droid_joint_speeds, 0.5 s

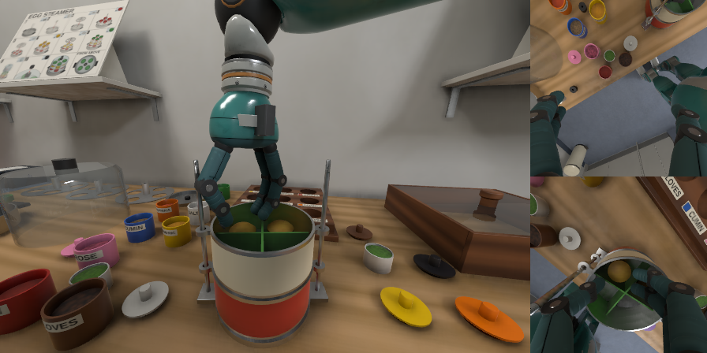R joints 104 24 -80 84 101 -83 122, 416 80 123, -4 4 -100, 75 -66 -6, 36, tips 0 -27 145, 12 28 147, -12 24 146. L joints 81 96 -37 127 -58 107 -66, 290 307 286, -1 1 -100, -57 -82 0, 126, tips 0 82 142, 12 -81 143, -12 -81 142. Torso joints 483. Base. Head 9 14. Camera 200 15 229, 96 16 -25, 16 -99 0

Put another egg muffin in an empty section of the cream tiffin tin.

[0.21, 0.03, 0.14, -0.07, 0.14, -0.24, -0.01, 0.71, 0.000, 0.000, 0.000, 0.000, -0.002, 0.000, 0.000, 0.005, 0.002, 0.00, 0.00, 0.00, 0.00, 0.00, 0.00, 0.00, 0.00, 0.000, 0.000, 0.000, 0.000, 0.000, 0.000, 0.000, 0.000, 0.000, 0.000, 0.000, 0.000, 0.000, 0.00, 0.00]
